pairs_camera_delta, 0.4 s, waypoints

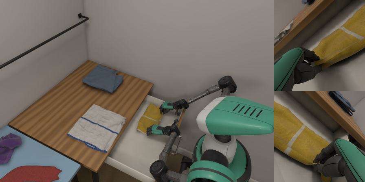R 212 181 1621, -25 63 73, -87 -48 12, 0, tips 14 40 125, 22 53 126, 3 53 126, -13 47 122, -27 49 109. L 121 321 1465, -28 63 72, 83 54 -15, 0, tips 17 -62 119, 22 -76 125, 4 -75 124, -12 -72 121, -28 -76 109. Base. Camera 1952, 9 -73 -67

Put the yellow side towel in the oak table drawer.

R: position x=+2 y=+2 z=+0 rotation rx=+0.0 ry=+0.1 rz=+0.0 thumb thumb_x=+6 thumb_y=+39 thumb_z=-21 index index_x=-3 index_y=-21 index_z=-10 middle middle_x=+1 middle_y=-13 middle_z=-7 ring ring_x=+0 ring_y=+0 ring_z=+0 little little_x=+0 little_y=+1 little_z=+0 | L: position x=+1 y=+2 z=+0 rotation rx=-0.1 ry=+0.0 rz=-0.1 thumb thumb_x=+3 thumb_y=-19 thumb_z=-12 index index_x=-1 index_y=+16 index_z=-3 middle middle_x=+0 middle_y=+4 middle_z=-1 ring ring_x=+0 ring_y=-1 ring_z=+1 little little_x=+0 little_y=+0 little_z=+0
